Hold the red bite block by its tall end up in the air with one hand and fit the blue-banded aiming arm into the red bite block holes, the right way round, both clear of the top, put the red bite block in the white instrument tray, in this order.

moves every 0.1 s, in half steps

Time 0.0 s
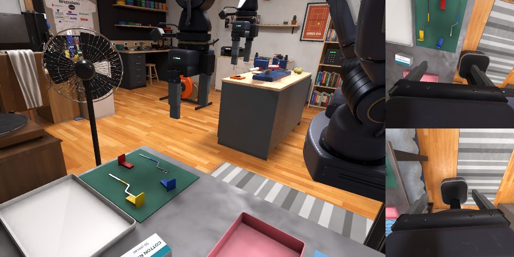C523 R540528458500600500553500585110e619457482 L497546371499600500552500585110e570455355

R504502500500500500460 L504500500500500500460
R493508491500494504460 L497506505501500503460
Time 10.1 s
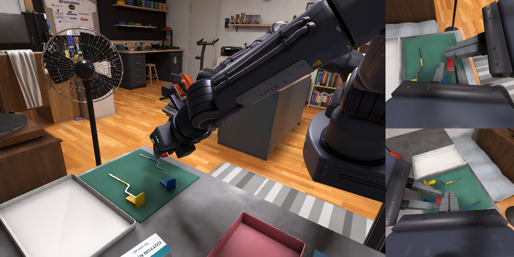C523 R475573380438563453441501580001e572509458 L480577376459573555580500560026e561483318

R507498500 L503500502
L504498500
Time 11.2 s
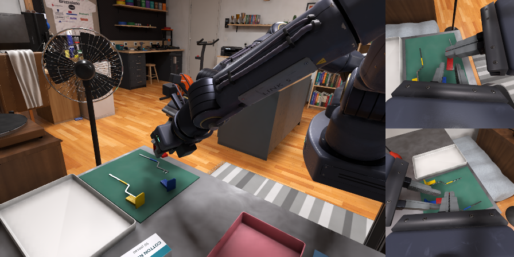C523 R475573380438563453441501580001e572509458 L481576375459573555580500560026e562483318

hold
hold
hold
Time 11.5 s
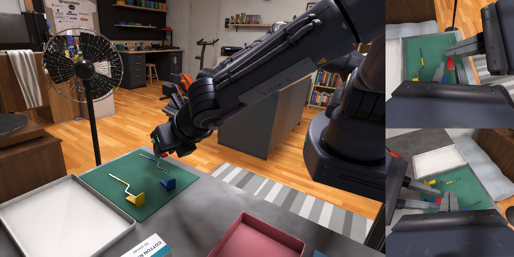C523 R475573380438563453441501580001e572509458 L481576375459573555580500560026e562483318

L509490496
R509498501 L511480486498502499500
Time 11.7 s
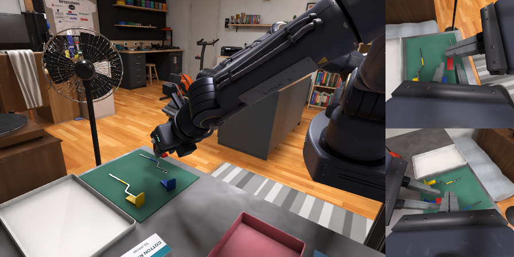C523 R474573380438563453441501580001e572509458 L481575374459573555580500560026e563482318

R518496501499502502500 L497484477488510497500
R527496502501506503500 L479496473476518493500
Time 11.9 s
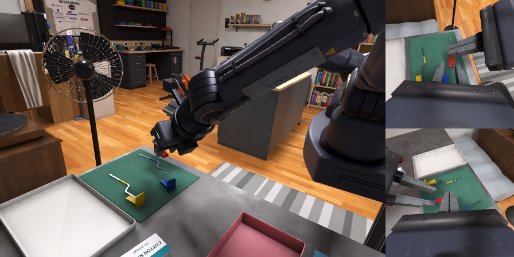C523 R476573380437563453441502581001e573508458 L481573372462575553582502557026e564480319

R538496499502508501500 L472506488466528491500
R548498494502508501500 L474512505458534489490
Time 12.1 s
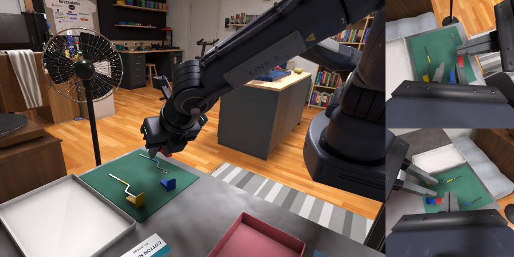C523 R479573380436563456444501583001e575502455 L478574369470583547588505548026e559478324

R556500489502510501500 L483514527452536487500
R557500483502512501500 L494518545450536486500
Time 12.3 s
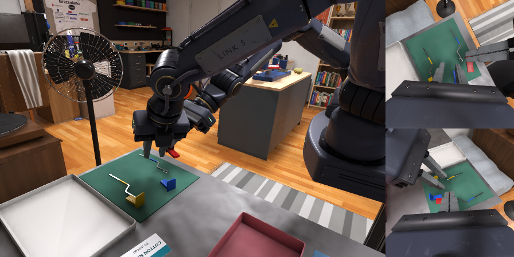C523 R484573380434563458447501585001e579493448 L475575372480591535594507534026e552477332

R553500478502512501500 L502522562452536487500
R548504475502512501500 L505522573453536488500
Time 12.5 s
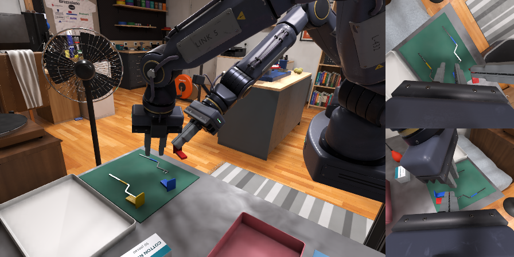C523 R489572377432563461451501587001e585488437 L475577377489597521598507520016e545478341

R539504477502510501500 L504522575456534488500
R532504482502508501500 L503518565462530489500
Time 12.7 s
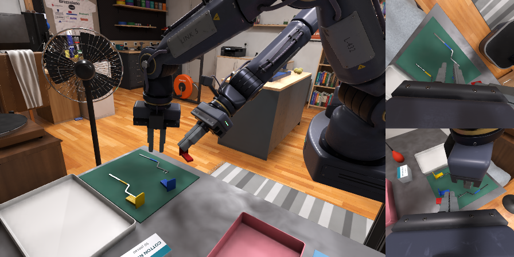C523 R492572375431563464455500589001e591486427 L475580385495600505600504506016e538480351

R523504488 L503512549474522493500
R519504492502502501500 L506508529483512497500
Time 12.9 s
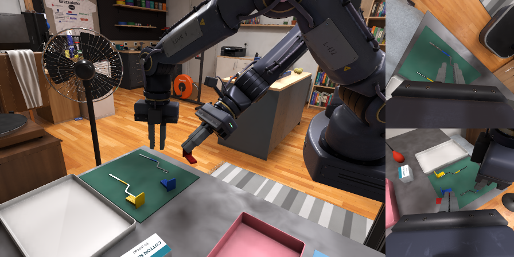C523 R494572373430563466456500590001e594485423 L475581391498600495600501497016e534483358

R511504497502502501500 L504504512
L504502505498502499500
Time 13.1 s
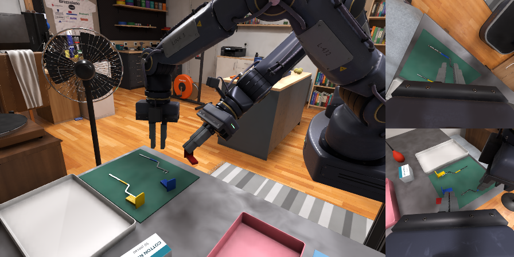C523 R495573373429563467457500590001e595485421 L475582392499600491600501495016e533483360

R506504501500500500500 L503500502
hold
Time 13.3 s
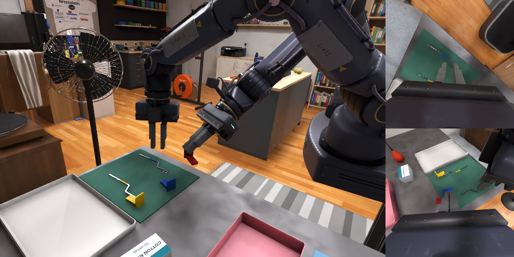C523 R495573373430563467458500591001e595485421 L475582392499600491600500494016e533484360

hold
hold
hold
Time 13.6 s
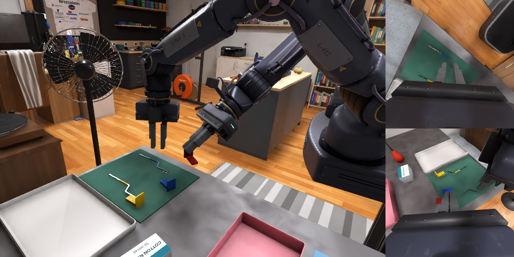C523 R495573373430563467458500591001e595485421 L475582392499600492600500494016e533484360

L504502500
hold
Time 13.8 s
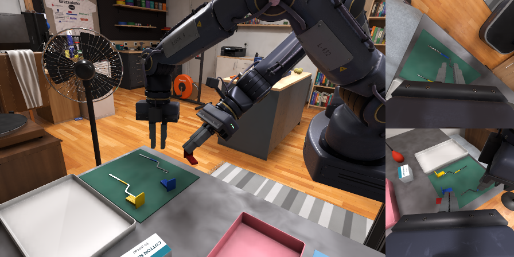C523 R495573373430563467458500591001e595485421 L475582392499600492600500494016e533484360

hold
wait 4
L504516498
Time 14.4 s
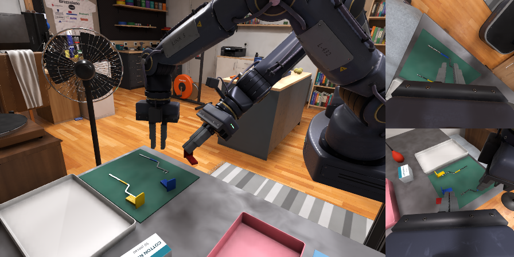C523 R495573373430563467458500591001e595485421 L475582392499600492600500494016e533484360

L503532490
L504544486
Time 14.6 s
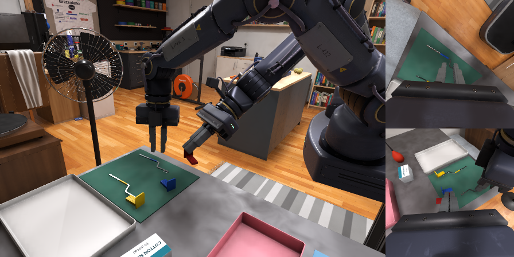C523 R495573373430563467458500591001e595485421 L475585390499600492600500494016e532485359

L506546487
L505536491
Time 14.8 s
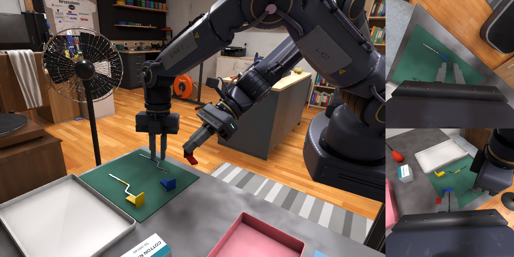C523 R495573373430563467458500591001e595485421 L475590389499600492600500494016e531487359

L504522498
L503514499
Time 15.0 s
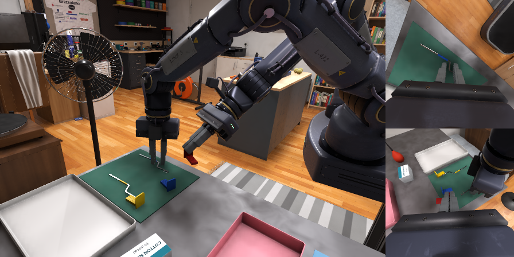C523 R495573373430563467458500591001e595485421 L475593388499600492600500494016e530488359

L503510502
L503504502
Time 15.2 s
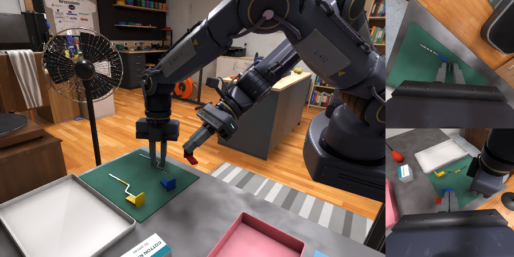C523 R495573373430563467458500591001e595485421 L475593388499600492600500494016e530488359

L503504502
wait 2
L503504502498500499484
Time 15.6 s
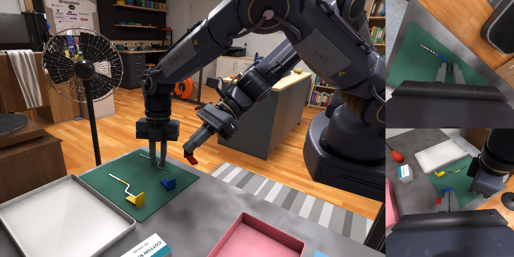C523 R495573373430563467458500591001e595485421 L475593388499600492600500494016e530488359

hold
hold
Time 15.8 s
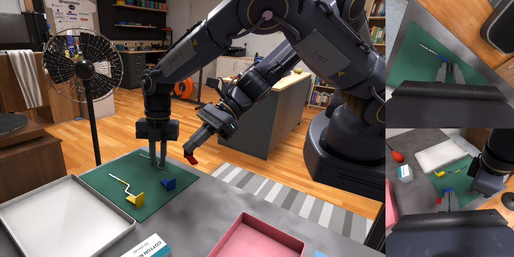C523 R495573373430563467458500591001e595485421 L475593388500600491600500494016e530489359

hold
hold
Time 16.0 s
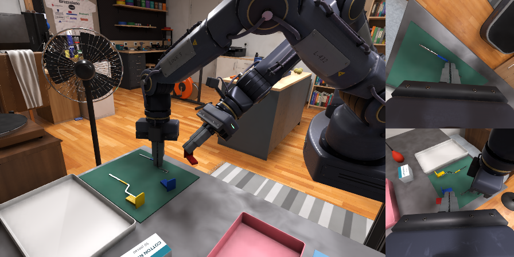C523 R495573373430563467458500591001e595485421 L475593388500600491600499494002e530489359

hold
hold
hold
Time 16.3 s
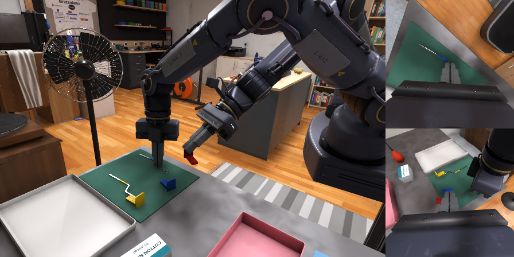C523 R495573373430563467458500591001e595485421 L475593388500600491600500494002e530489359

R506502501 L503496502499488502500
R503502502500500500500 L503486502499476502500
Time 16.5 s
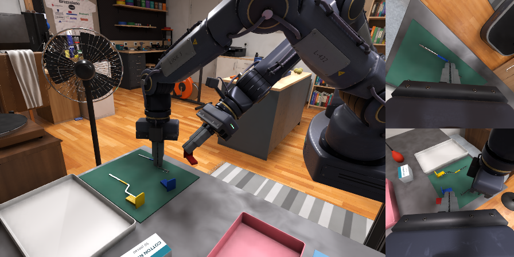C523 R494573373430563467458500591001e595485421 L475593388500600491600500500002e530488360

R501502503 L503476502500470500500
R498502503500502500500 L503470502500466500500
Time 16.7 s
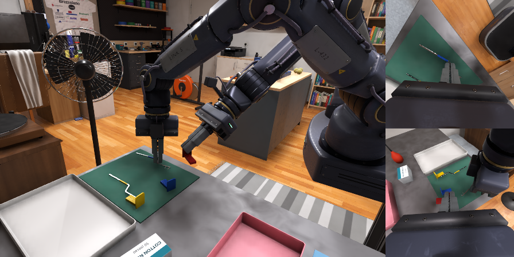C523 R494573374430563467458500591001e594486422 L475590388501600491599500512002e531487360

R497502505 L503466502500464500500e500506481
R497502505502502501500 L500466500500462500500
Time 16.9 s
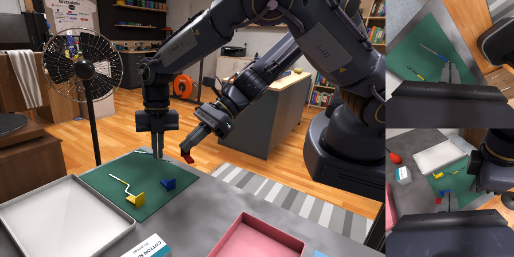C523 R492572374429563468459500591001e593486423 L475586388502600491597500526003e532485360

R494502506502502501500 L496476495500462500500
R492502505499502502500 L493486496500464500500
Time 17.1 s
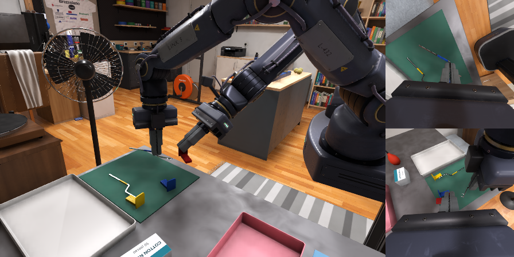C523 R491572375429563469460500592001e592487424 L474584387503600492592500540002e532484360

R490502508499502502500e467540513 L493490496500464500500
R490502508502504501500 L491488492500462500500
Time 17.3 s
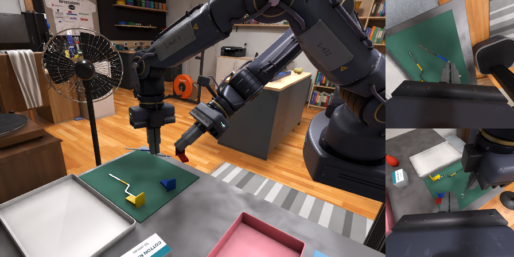C523 R489572376429563470461500592001e591487425 L473583386505600492585500553002e532484361

R489500510502504501500 L489488491500464500500
R491500507499502502500 L488488493500464500500
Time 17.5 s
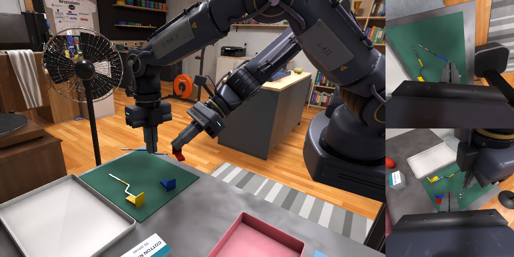C523 R487572376428563471463500593001e590488426 L471581385506600493577500564002e532484361

R490500508499504502500 L486490492500464500500
R491500507 L483492490500464500500
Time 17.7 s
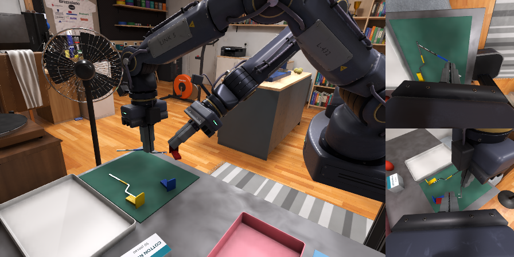C523 R485572377427563472464500593001e589489427 L469580384507600494567500574002e532485361

R491502507502502501500 L482494487499462502500
R490502508502504501500 L482496487499464502500
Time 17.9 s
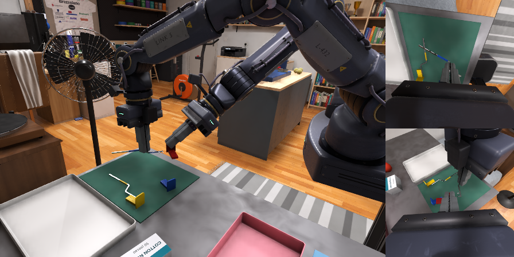C523 R483572378427563473466500594001e587490428 L467579382507600495556501583002e531486362

R491500507500504500500 L480494486500464500500
R491498507499504502500 L482494487500464500500
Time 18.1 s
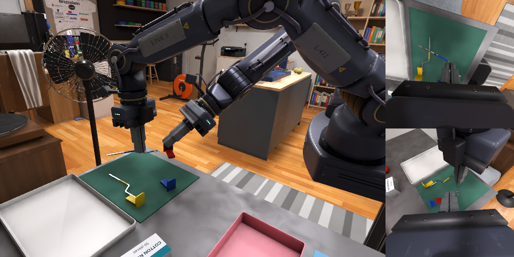C523 R481571379427563474467500594001e586492429 L464579380508600496544500590002e530487362

R489498507 L483496485500462500500
R491500507502502501500 L488496486502464501500
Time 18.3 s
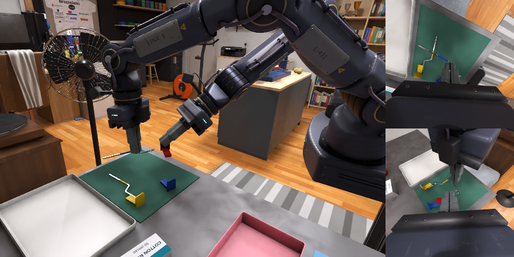C523 R479571380426563475468500595001e585493430 L462578379509600497530500595002e530488362

R493500508502504501500 L489496487501464503500
R494500506 L492496486499464502500
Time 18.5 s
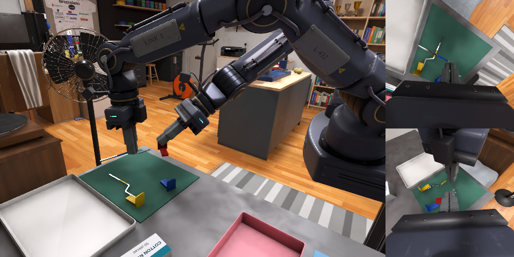C523 R477571380426563477470500595001e584494431 L461578377508600498517500599002e529488362

R495500504499502502500 L498496485500464500500
R496500507 L499496483500462500500
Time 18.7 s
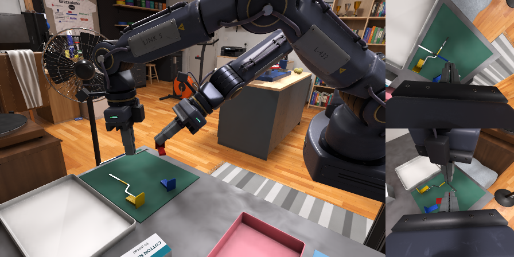C523 R475571381426563477471500596001e583495431 L460577375508600500503500600002e529489362

R498500503 L502494480500462500500
R498498503502502501500 L508496479500464500500
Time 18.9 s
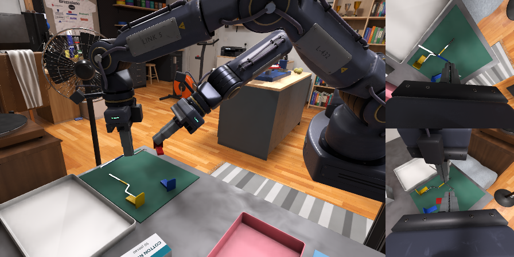C523 R474571381426563477471500596001e582496432 L460577373508600501489500599002e530488361

R501498503 L513496478500464500500
R502500504499502502500 L517496480500464500500
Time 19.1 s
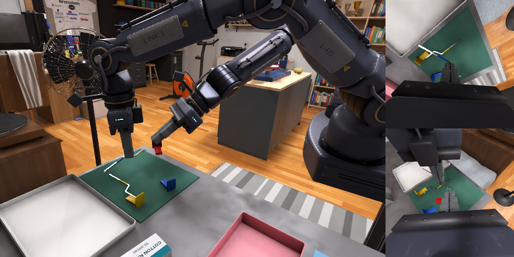C523 R473571382426563478472500596001e582497432 L461576370508600502475500597002e531487360

R502500504 L518496483500464500500
R503500502 L519498484500462500500e496518472
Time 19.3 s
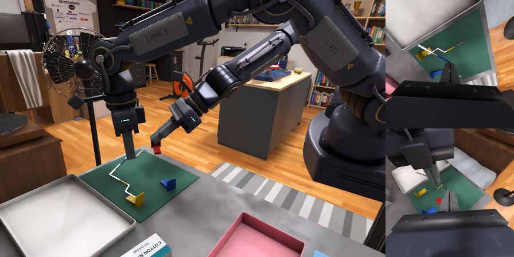C523 R473571382425563479473501596001e582498432 L462576368508600503462500592002e532485359

R503498502502500501500 L521498485500462500500
R503498502 L522498487500464500500
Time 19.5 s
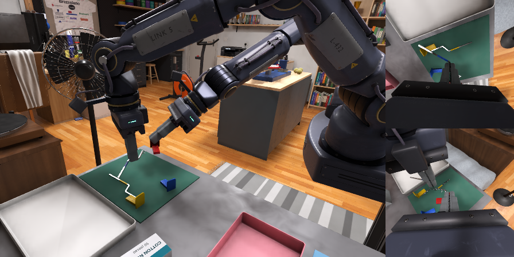C523 R472571382425563479473500596001e581498433 L464576366507600505449500586002e534484357

L525496494500466500500
R506502501499500502500 L527498498500468500500
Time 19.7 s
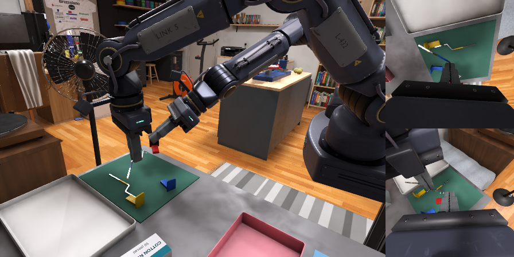C523 R472571382425563479473500596001e581499433 L467576365507600506438500578002e536481356

R506500501 L522498502500478500500
L517500503498486499500
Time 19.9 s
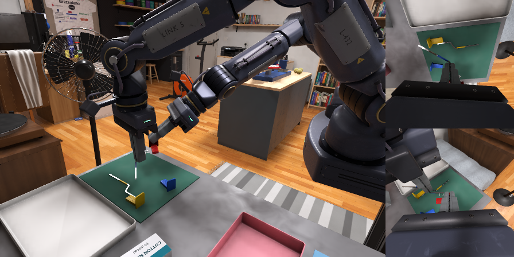C523 R471571383425563479473500596001e581499433 L469575365506600506432500574002e537479356

L510502503500492500500
hold
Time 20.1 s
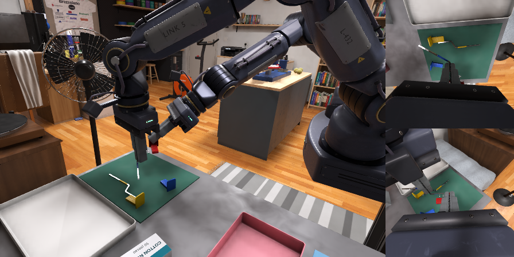C523 R471571383425563479473501596001e581499433 L469576365506600506430500572002e538479356

R510500499502500501500
hold
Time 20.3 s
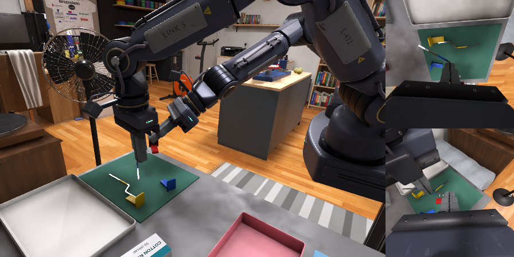C523 R471571383425563480474500596001e581499433 L469576365506600506430500572002e538479356

hold
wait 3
L508500502504500500500
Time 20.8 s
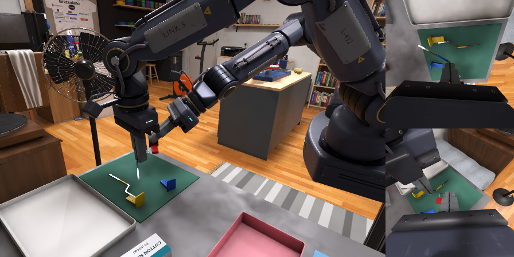C523 R471571383425563480474500596001e581499433 L469576365506600506431500572002e538479356

L512498503510500499500
L512498500509498501500
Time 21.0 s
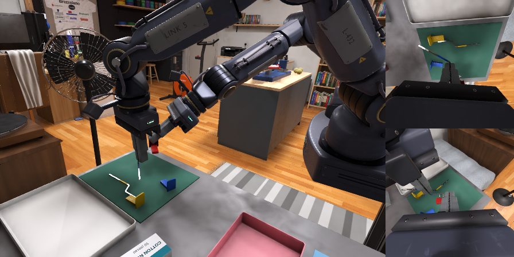C523 R471571383425563480474500596001e581499433 L470575365506599510431497572002e538479354

L509500501
L509500505500500500500
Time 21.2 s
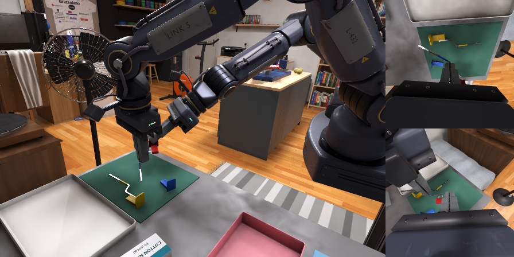C523 R471571383425563480474500596001e581499433 L470575365506599512430496571002e539478353

L509500505
L511500504499502497500
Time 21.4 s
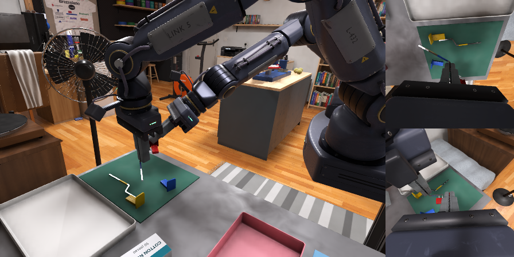C523 R471571383425563480474500596001e581499433 L471575365506599511430496571002e539478354

L513502506
R507500500
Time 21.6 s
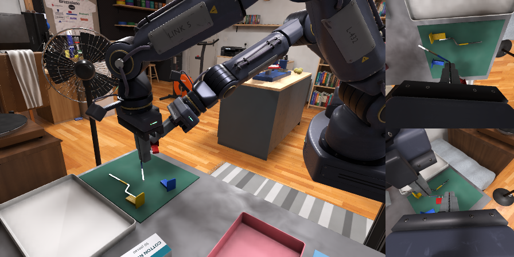C523 R472571383426564480473500596001e581499433 L471576365506599511430496571002e539478354

hold
hold
hold
